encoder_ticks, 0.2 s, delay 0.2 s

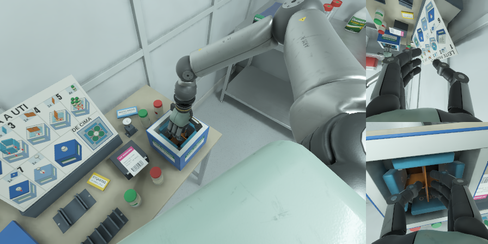R joints 93 47 -125 105 -53 1 39, 464 -240 123, -6 14 -99, -29 95 15, 16, tips 0 -19 145, 23 15 147, 0 16 147, -23 15 146. L joints 88 102 -78 110 -61 33 -32, 460 443 412, 44 -56 -70, 79 62 0, 24, tips 0 21 145, 23 -20 147, 0 -20 147, -23 -20 147. Torso joints 920. Base. Camera 116 -37 786, 48 -30 -82, -53 -85 0
3109,2579,631,3239,1442,2065,2488,16,0,-19,145,23,15,147,0,16,147,-23,15,146,3048,3211,1156,3297,1350,2421,1681,24,0,21,145,23,-20,147,0,-20,147,-23,-20,147,920,0,0,2048

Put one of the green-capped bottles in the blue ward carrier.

3201,2607,650,3303,1371,2114,2527,15,0,-17,145,23,15,147,0,16,147,-23,15,146,3052,3208,1165,3295,1339,2423,1683,23,0,22,145,23,-20,147,0,-20,146,-23,-20,147,915,0,0,2048
